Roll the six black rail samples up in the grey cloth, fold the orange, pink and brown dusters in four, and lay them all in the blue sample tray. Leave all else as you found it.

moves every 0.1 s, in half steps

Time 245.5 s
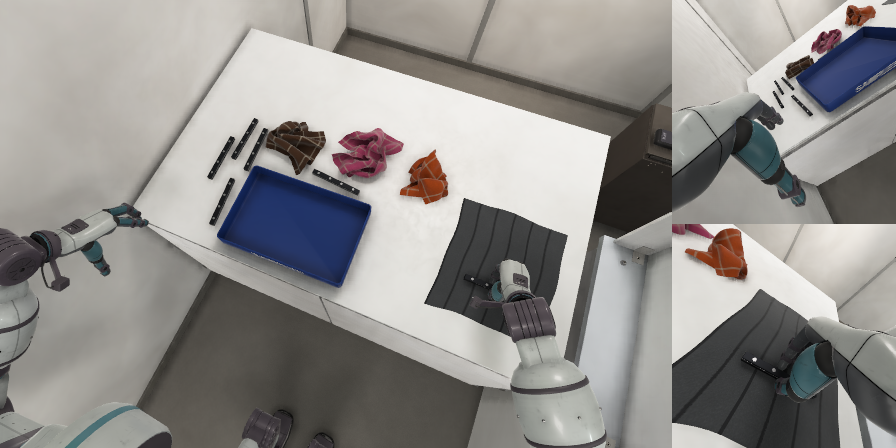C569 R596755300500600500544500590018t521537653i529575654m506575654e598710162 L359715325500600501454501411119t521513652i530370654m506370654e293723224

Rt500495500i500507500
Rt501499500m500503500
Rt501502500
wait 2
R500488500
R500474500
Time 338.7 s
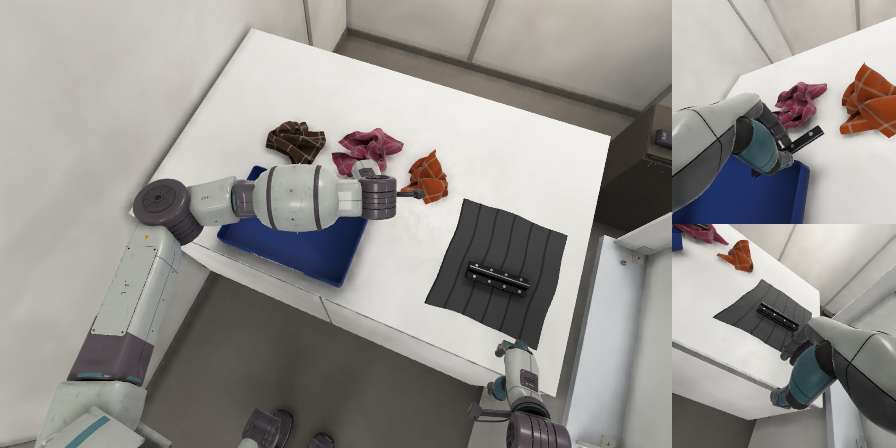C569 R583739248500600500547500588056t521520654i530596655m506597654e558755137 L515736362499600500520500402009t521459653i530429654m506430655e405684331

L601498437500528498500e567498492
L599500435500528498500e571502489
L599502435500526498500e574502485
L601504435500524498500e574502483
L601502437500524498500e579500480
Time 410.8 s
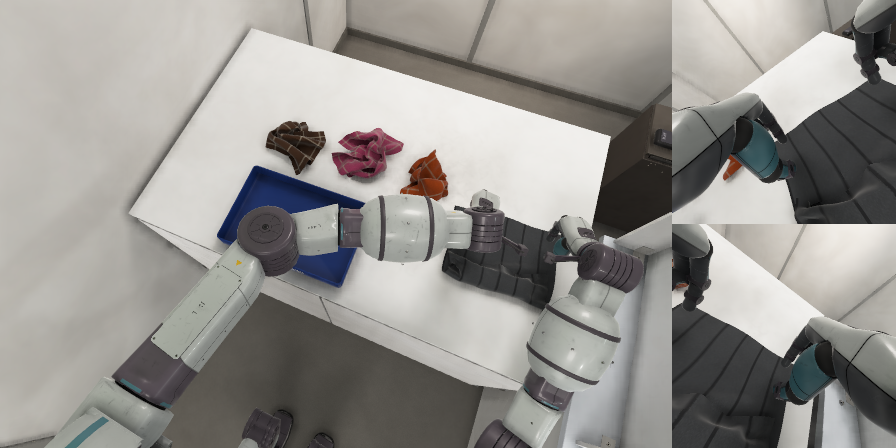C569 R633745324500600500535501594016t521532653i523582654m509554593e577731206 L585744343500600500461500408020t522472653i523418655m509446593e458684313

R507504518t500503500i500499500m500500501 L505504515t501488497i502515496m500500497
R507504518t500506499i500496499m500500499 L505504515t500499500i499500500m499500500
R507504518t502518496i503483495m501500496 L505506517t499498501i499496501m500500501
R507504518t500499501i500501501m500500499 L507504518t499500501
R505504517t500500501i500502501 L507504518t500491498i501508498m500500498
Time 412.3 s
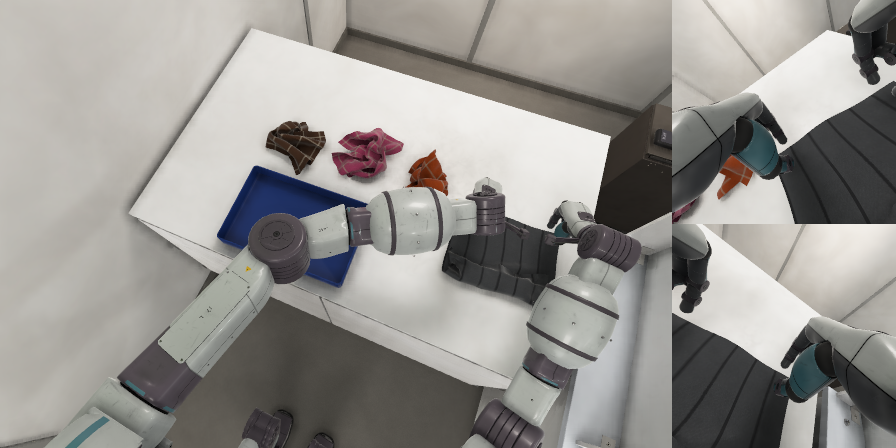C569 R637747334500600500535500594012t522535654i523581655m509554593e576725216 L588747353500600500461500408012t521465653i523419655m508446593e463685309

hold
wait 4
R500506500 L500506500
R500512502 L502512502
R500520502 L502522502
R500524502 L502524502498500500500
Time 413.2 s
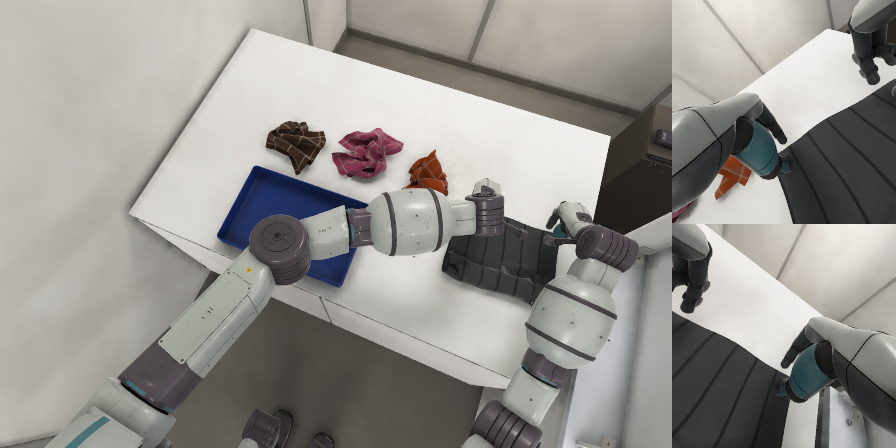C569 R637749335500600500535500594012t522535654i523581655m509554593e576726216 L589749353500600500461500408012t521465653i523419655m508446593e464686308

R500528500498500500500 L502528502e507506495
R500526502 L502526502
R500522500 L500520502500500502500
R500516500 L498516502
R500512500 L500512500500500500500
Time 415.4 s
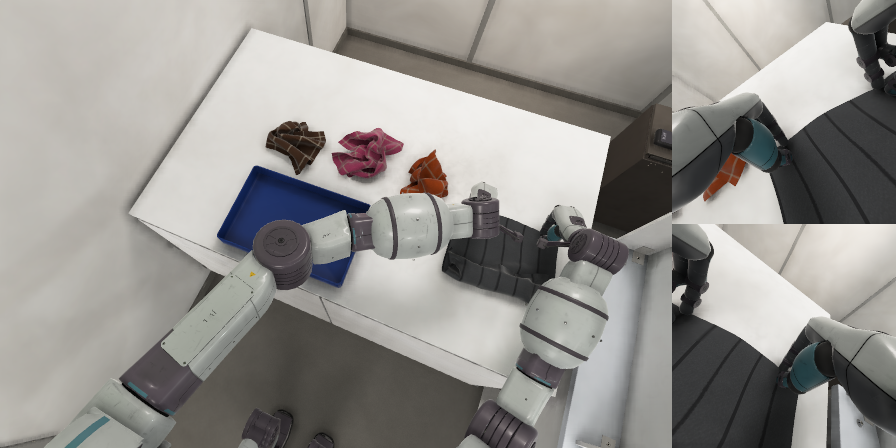C569 R637755335500600500535500594000t521549654i524571656m509554593e574728216 L589755354500600500461500408000t522454653i524423656m508446593e465689307

Rt500505500i501492499 Lt500496500i501508499
Rt500505500i501492499 Lt500496500i501508499
Rt500506500i501493499 Lt500496500i501508499
Rt501508497i502490497m500500499 Lt500496500i501506500
Rt503522491i504477491m500500496 Lt500496500i501506500
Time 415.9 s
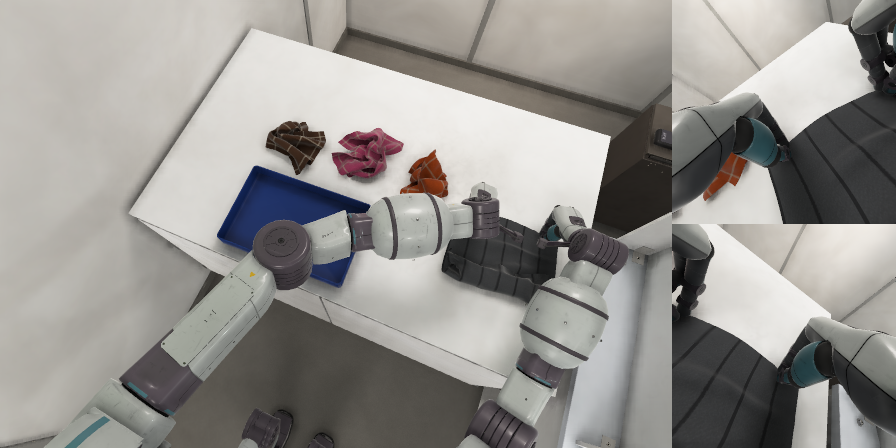C569 R637755335500600499535501594000t521552654i525566655m509554593e574728216 L589755354500600500461500408000t522449654i524431656m508446593e465689307

Rt505536482i507463481 Lt500495500i501507499
Rt505541480i507460478m500500496 Lt500497499
Rt506541480m500500496 Lt501484494i503518494m500500498
Rm500500496 Lt503470487i506532486m500501496
Rm500500496 Lt505460480i508541478
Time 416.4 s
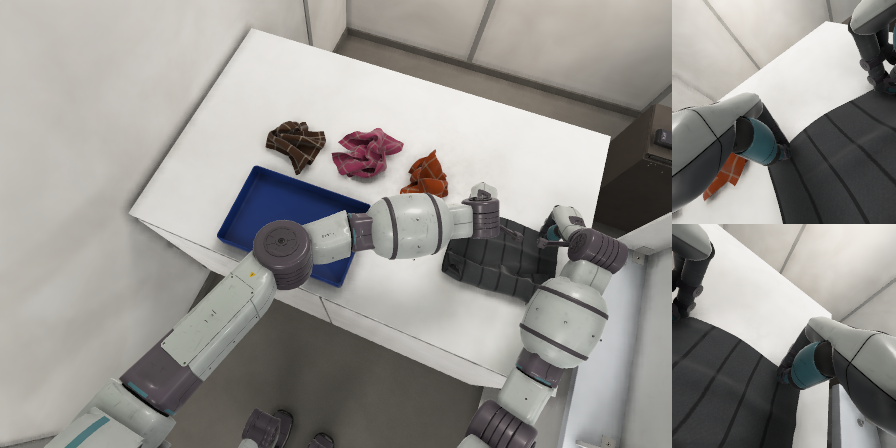C569 R636756335500600499535501594000t519553653i526564655m509555586e574728216 L589755354500600500461500408000t521447653i525434656m508446591e465689307

Rm500500496 Lm500500496
Rm500500496 Lm500500496
Rm500500496 Lm500500496
Rm500500497 Lm500500496
Rm500501497 Lm500500496
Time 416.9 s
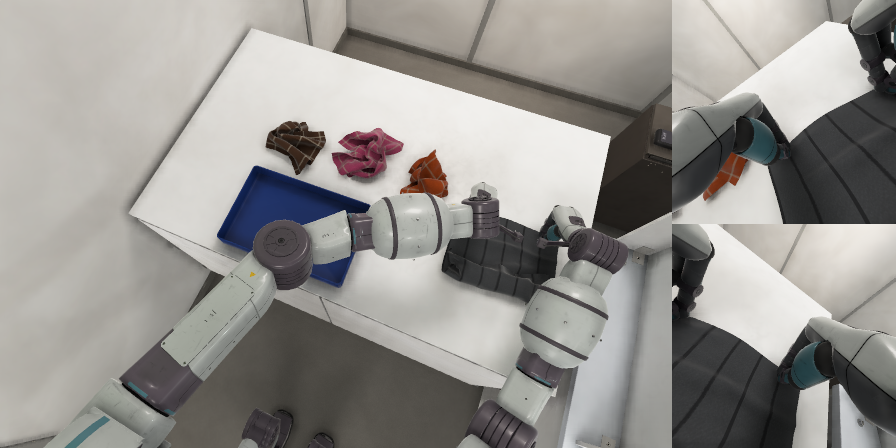C569 R636756335500600499535501594000t519553653i526564655m509555580e574728216 L589755354500600500461500408000t520446653i525434655m508446585e465689307

Lm500500496
Lm500500496
Lm500499497
hold
Lm500498499
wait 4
Rt506535483i506466482m500500501 Lt506467484i507535482m500500501
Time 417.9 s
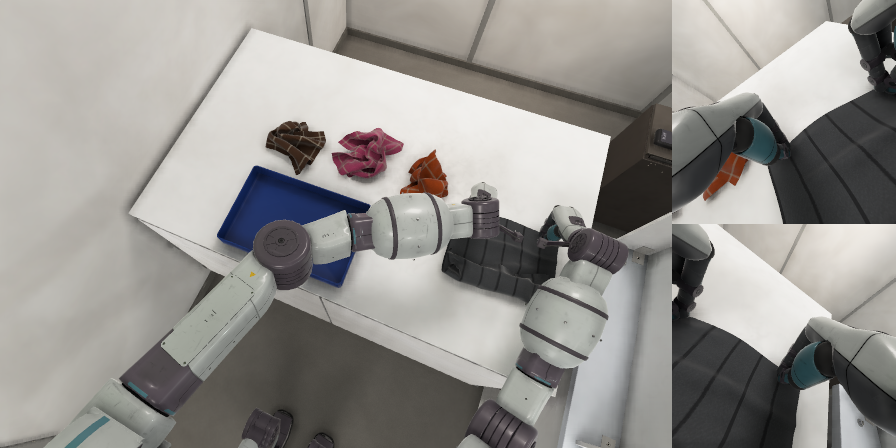C569 R636756335500600499535501594000t519553653i526564655m509556579e574728216 L589755354500600500461500408000t520446653i525434655m508444579e465689307

Rt504513493i501490495m500499506 Lt503488493i501511495m500501506
Rt502487500i498511500m500499511 L500510498t502513499i499491499m500501510
R502510498t503482500i497521501m500501510 Lt502519500i498481500m500499509
Rt502480501i497523500m500501508 Lt501521501i498479499m500500507
Rt501485501i497523500m500500505 Li497479500m500500503
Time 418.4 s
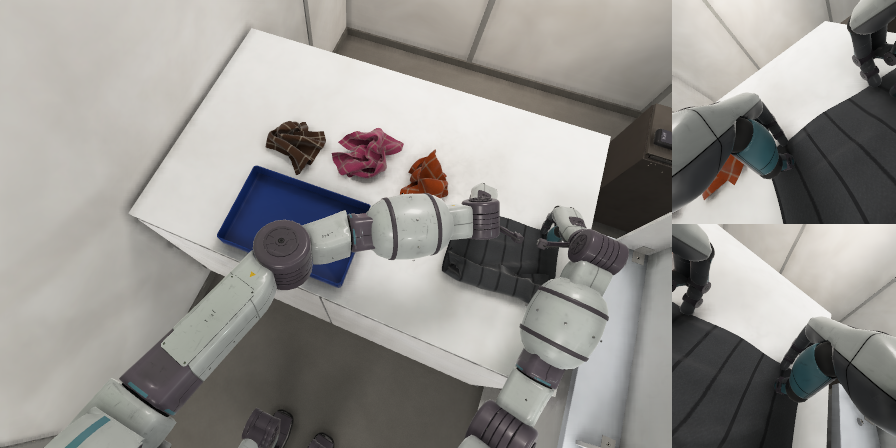C569 R636756334500600499535501594012t521535653i523580654m509555591e574728216 L589755353500600499461499408013t522465653i524420654m509445590e465689307

Rt500493500i498517499 Li498484500m500500502
Ri498512500 Lt500502500i498489500m500500502
Ri499506500 Lt500497500i499491501m500501502
Rt500509499i500497500m500500499 Lt500490499i500503501m500501500
R500508500t502522495i502482498m500500496 L500508502t501480496i502516498m500501496
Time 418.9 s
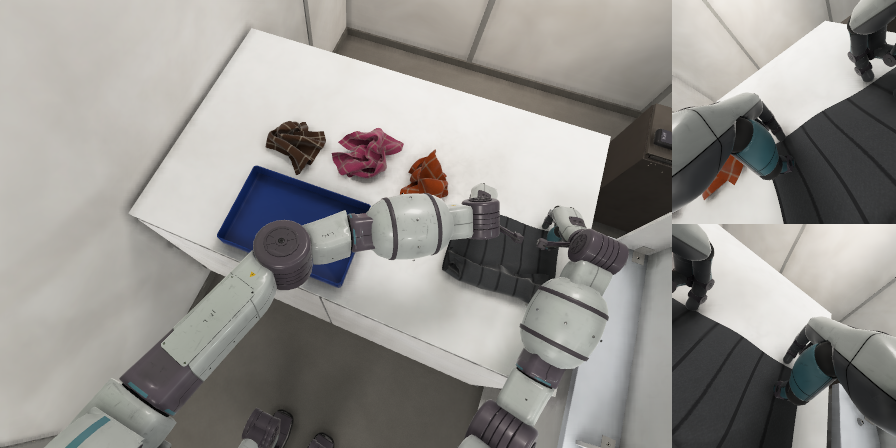C569 R637756335500600499535501594018t521535653i522592654m509555593e574728216 L589755353500600499461499408013t522462652i522412654m509446592e465689307

R500508498t504535489i505469493 L500508500t503471490i504528493
R500506498t504533487i506466490m500500496 Lt502475491i504527492m500500496
Rt498480504i498507503m500500503 L500502498t498519504i498489503m500500503
Rt497472507i497515505m500500503 Lt498527506i497483505m500500503
Rt498475506i497513504 Lt499525506
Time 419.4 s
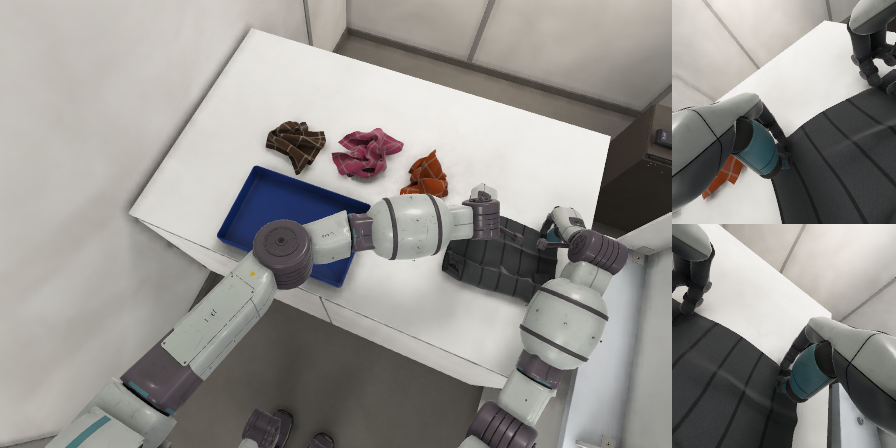C569 R636756334500600499535501594010t521536652i523580654m509555592e574728215 L589755353500600499461499408011t521464652i523420654m509446591e465689307

Rt499490502i498511502m500500502 Lt500510502i498487503m500500502
Ri499507501 L499508504i499491502
Lt500499500
Ri499506501
hold
Ri499505501
hold
Li499494500
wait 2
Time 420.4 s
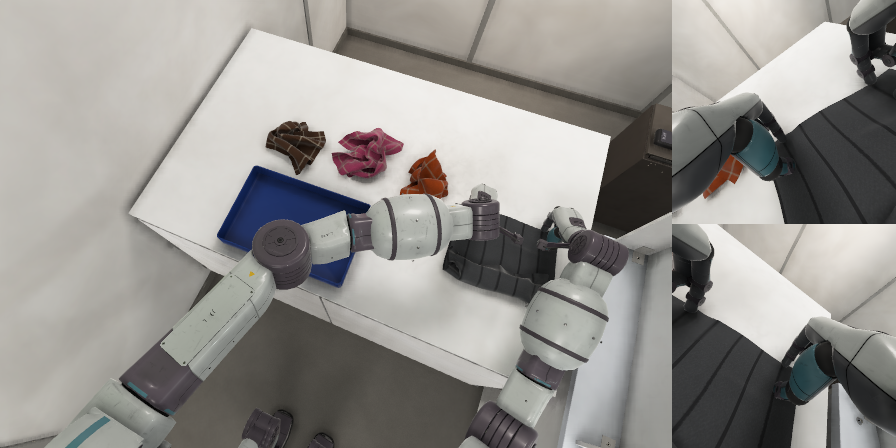C569 R636755334500600499535501594018t521532653i522585655m509554593e574728215 L589755352500600499461499408018t521468653i523415655m509446593e464689307

hold
R502510500502500498500i499503501 L499510504502498500500i498495501
R502512500506500499500 L500512502504500499500
R500512500504500499500 L500514502504500499500i499496501
Ri500500499
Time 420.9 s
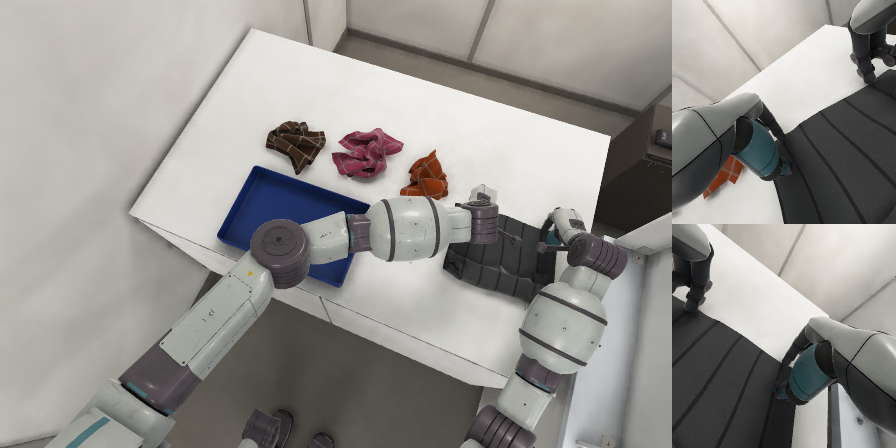C569 R636755334501600502535498594019t521532653i522588656m509554593e574730214 L588755352501600502461502408019t522468653i522412655m509446593e464689308

R502514502i500497499 Li499499500
Rt501500500
Rt501500500 Li499500500
Rt500501500i500497500 Lt499498500i500503500
Rt500504500i501494500 Lt500495500i501507500
Ri501494500 Li501508500
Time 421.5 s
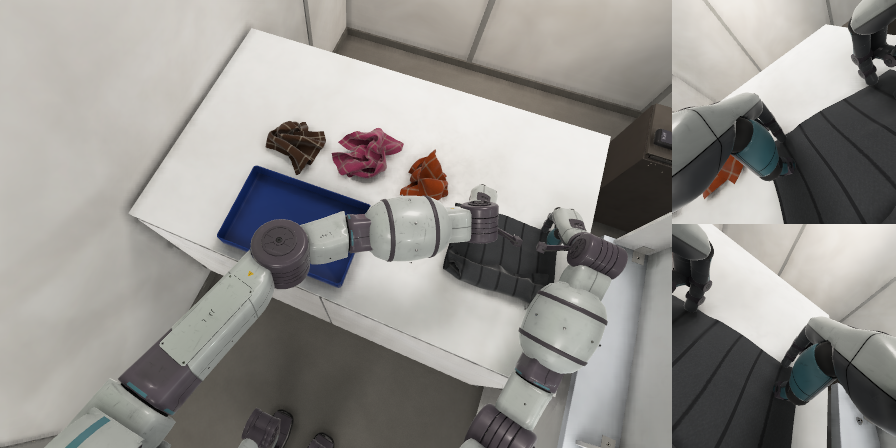C569 R636755334501600502535498594016t521532653i523583655m509554593e574729214 L589755352501600502461502408018t522468653i522414655m509446593e464689308

Ri501494500 Li501508500
Rt500505500 Lt500494499i501506499
L501514504t500494499
Rt500506500 Lt500487497i502515496m500500498
Rt501507498i501493498m500500499 Lt502477493i504524492m500501496
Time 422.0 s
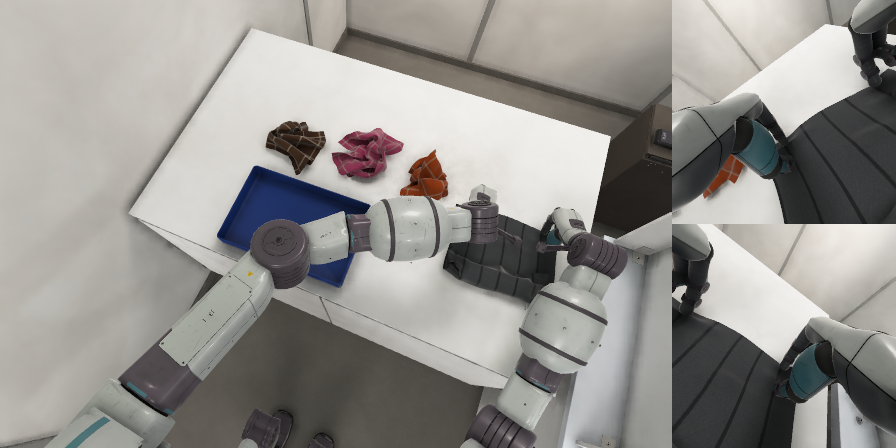C569 R636755334501600502535498594011t521534654i524577655m509554593e574729214 L588755352501600501461502408008t522464653i524425654m509446592e464689308

Rt502519495i503481494m500500496 Lt502473491i504525490
Rt502525492i504476491 Lt502483494i503514494m500500496
Rt501517495i502486495m500500496 Lt501493498i501504499m500500496
R500508502t499492503i498514504m500500503 Lt501498500i500499501m500500496
Rt499490503 Lt500500501i499498502m500500496
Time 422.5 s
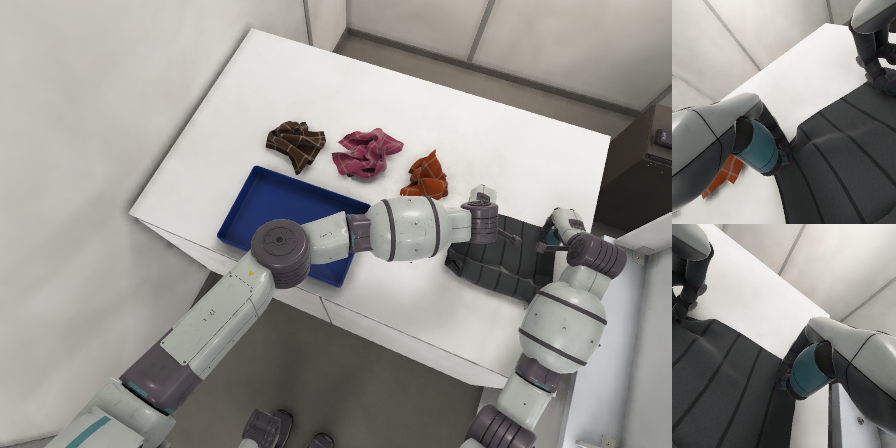C569 R636756334501600502535498594000t522547651i526564651m509554589e574730214 L589756353501600502461502408000t522452650i526437651m509447586e464689308

Rt499488504 Lt500502501i499498501m500500496
Rt499488503i499506501 Lt500503502i499497502m500500496
Rt499489503i499504501 Lt500504502i499496502m500499498
Rt499490502i500501500 Lm500499500
Rt499490502 Lm500499503
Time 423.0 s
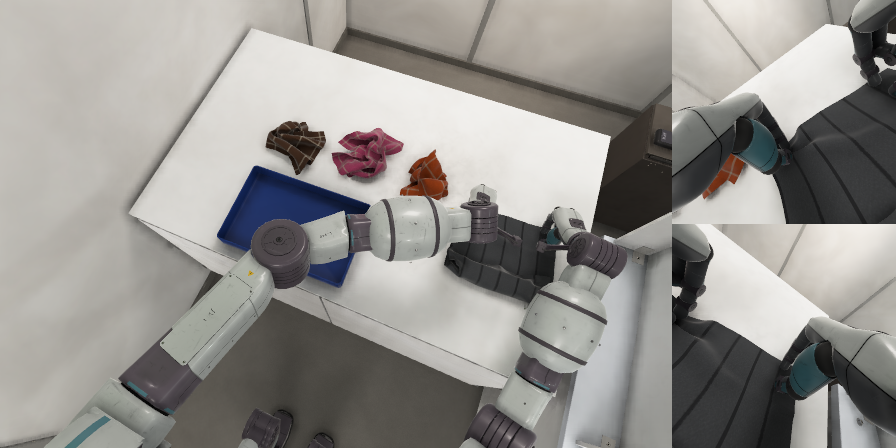C569 R636755334501600502535498594006t521540653i524577655m509555593e574730214 L588755353501600502461502408000t522453652i525434653m509446582e464689308

R502504502 L502504502m500500504
Lm500500504
Lm500500503
Rt499497500 Lm500500502
Rt499498500 Li500499500
Rt499500500 Li500499501m500500501
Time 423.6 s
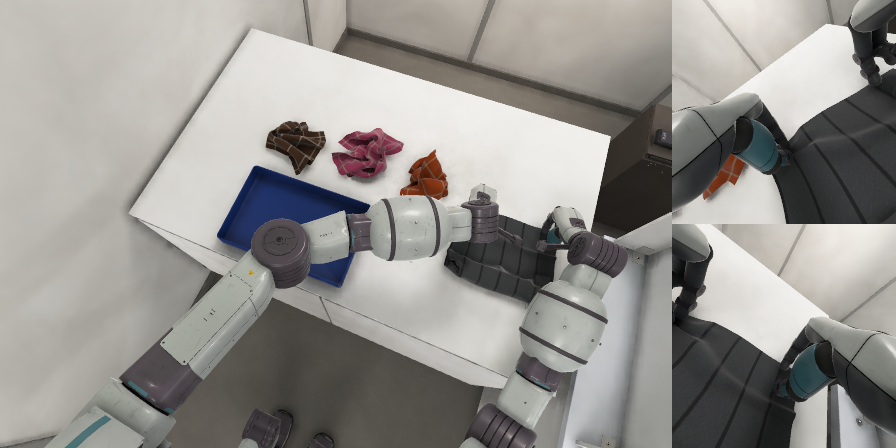C569 R637755335501600502535498594011t521534654i524577655m509555593e574729214 L589755353501600502461502408000t522455652i525433654m509446587e464689308

R500508498t500501500 Lm500500502
R501510496502500500500t500502499 Li500498501
R503512496504500499500t500502499 Li500499500m500500502
R503514496t500502499
R502516498t500503500 L502506500502500500500m500500501
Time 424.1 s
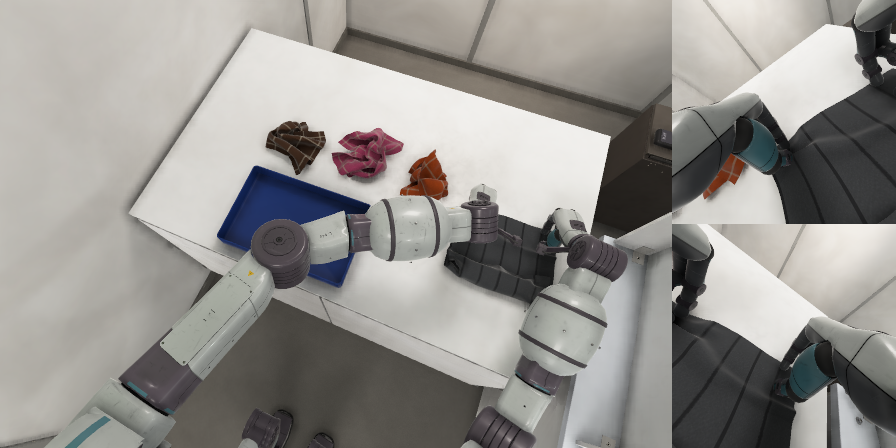C569 R637755334501600504535496594009t522537653i524577655m509555593e574730213 L588755353501600502461502408000t522455653i525433654m509446589e464689308

R502516498502500500500t499503500 Lm500500501
Rt499503500
Lm500500501
Rt499503499
hold
Rt499504500i500499501 Lt500497499i500504499
Rt499505500i500497500 Lt501485495i502515494m500500498
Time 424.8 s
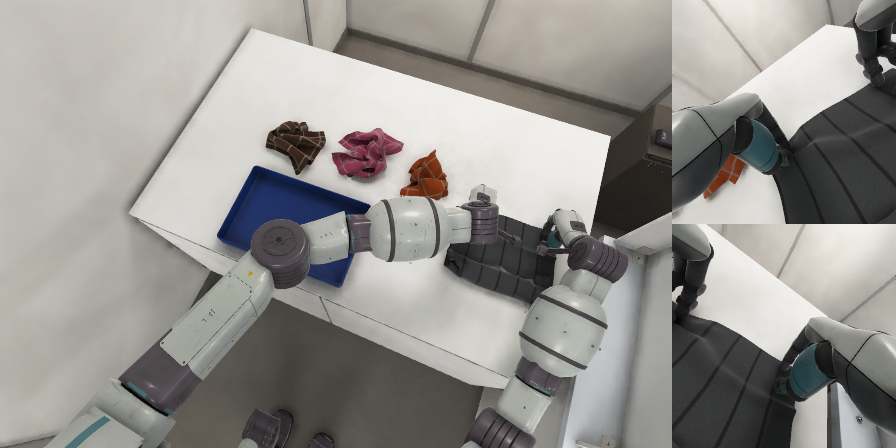C569 R637755333501600504535496594007t522538653i524577655m509555593e574731212 L588755353501600503461503408000t522455652i525434654m509446591e464689308

Ri500496500 Lt503472489i505527487m500500496
Rt499507500i500494500 Lt504468485i506530483
Rt499507499 Li506529484m500500496
Rt500508499i501495500 Lm500500496
Rt500509499i501494500 Lm500500496
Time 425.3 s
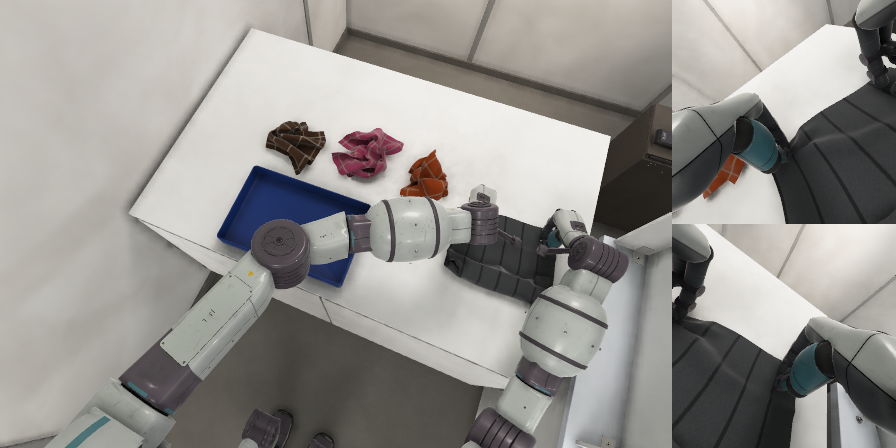C569 R637755333501600504535496594000t522543654i524570655m509555593e574731212 L588756353501600503461503408000t521450651i526437653m509446584e464689308

Ri501494500 Lt505470486i506530484m500500496
Rt500507499i501494499 Lm500500496
Rt500508499i501494498
Rt499508499 Lt505469485i506531483m500499498
Lm500499498
